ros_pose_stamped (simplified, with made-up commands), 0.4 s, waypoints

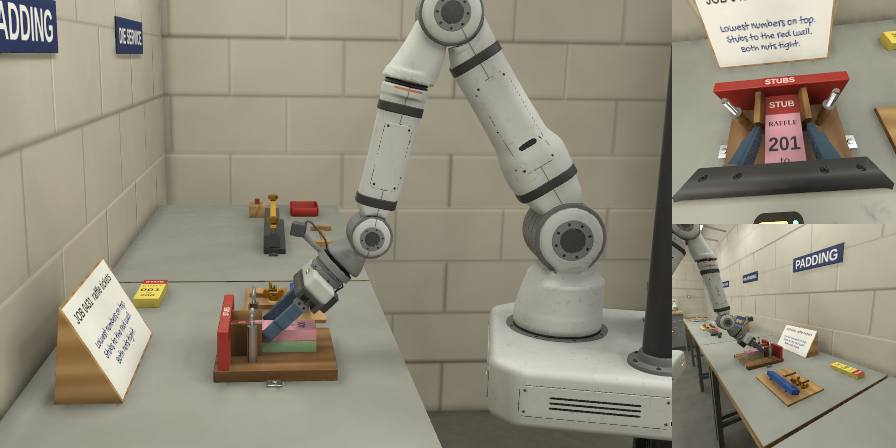R 529 99 61, 70 19 -69, 26 -96 0, 64. Base. Camera 187 1342 502, 18 -96 -20, -98 -19 1
pose: {position: {x: 0.5295, y: 0.0992, z: 0.0613}, orientation: {x: -0.912, y: -0.122, z: -0.389, w: 0.052}}
gripper: {position: 0.0643}
base: {forward: 0.0000, left: 0.0000, turn_left: 0.000}

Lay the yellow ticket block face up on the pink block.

pose: {position: {x: 0.5347, y: 0.0855, z: 0.1353}, orientation: {x: -0.886, y: -0.098, z: -0.451, w: 0.036}}
gripper: {position: 0.0683}
base: {forward: 0.0001, left: 0.0000, turn_left: 0.000}
